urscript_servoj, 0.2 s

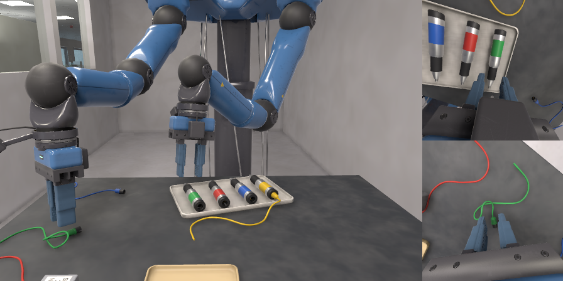R joints 5 56 40 1 -92 -145, 739 -268 903, 9 1 -100, -64 -76 -7, 24. L joints -34 31 91 -4 -112 58, 541 -78 920, 18 -5 -98, 42 -90 12, 32. Torso joints 632. Camera 1214 42 1158, -97 -10 -24, -10 99 -1
servoj([0.0861, 0.9824, 0.7050, 0.0186, -1.5995, -2.5244]) # right
rq_move(189) # right
servoj([-0.5909, 0.5385, 1.5880, -0.0625, -1.9487, 1.0042]) # left
rq_move(168) # left
set_torso([0.632])

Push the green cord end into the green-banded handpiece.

servoj([0.0857, 0.9900, 0.6425, 0.0178, -1.5457, -2.5163]) # right
servoj([-0.5888, 0.5234, 1.5447, -0.0606, -1.8917, 1.0062]) # left
